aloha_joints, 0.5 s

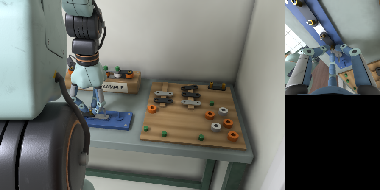R joints -10 21 126 6 26 68, 364 85 897, -2 7 -100, 44 -90 -7, 18, tips 0 -17 147, 15 9 147, -15 8 146. Torso joints 285. Base. Camera -169 -153 1326, 81 13 -57, 15 -99 -1
[-0.175, 0.373, 2.192, 0.109, 0.461, 1.193, 0.13, 0.000, -0.017, 0.147, 0.015, 0.009, 0.147, -0.015, 0.008, 0.146, 0.285, 0.000, 0.000, 0.000]

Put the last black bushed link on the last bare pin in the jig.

[-0.030, 0.326, 2.115, 0.055, 0.568, 1.100, 0.13, 0.000, -0.017, 0.147, 0.015, 0.009, 0.147, -0.016, 0.009, 0.146, 0.285, 0.000, 0.000, 0.000]
